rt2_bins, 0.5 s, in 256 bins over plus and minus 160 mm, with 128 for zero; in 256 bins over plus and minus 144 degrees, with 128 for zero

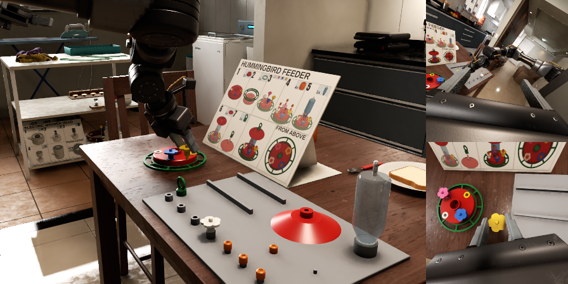R 638 -240 104, 56 1 -83, 2 -100 0, 35. L 443 97 411, 11 -99 -7, -92 -13 36, 110. Base. Camera -30 -921 422, 71 63 -31, 67 -75 0

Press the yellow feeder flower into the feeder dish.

0 176 185 127 128 128 139 195 128 128 128 128 128 128 0 128 128 128
